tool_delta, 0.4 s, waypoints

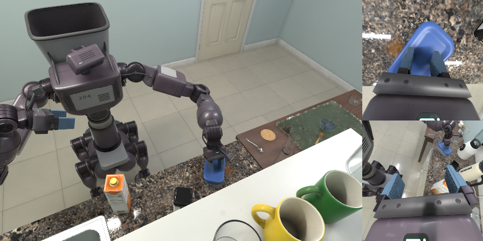R -378 602 537, 77 46 44, 63 -39 -67, 94. L 209 924 555, 17 87 -46, -94 1 -33, 39. Camera 1007, 3 74 67, 100 -5 0

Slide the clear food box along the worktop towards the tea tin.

R500501500 L516550513496499506501
